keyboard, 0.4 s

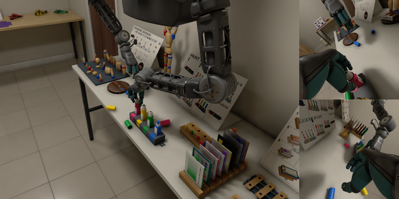R -93 624 1236, 0 100 0, 46 0 -89, 40, tips 15 19 124, 24 74 125, 6 75 125, -10 40 66. L -58 670 1008, 1 100 0, 55 -1 -83, 34, tips 15 -22 124, 24 -72 125, 6 -71 125, -10 -40 66. Base. Camera 1585, 1 54 84, 100 -1 0

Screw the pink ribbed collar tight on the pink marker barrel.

L> a1 r1 w1 q41
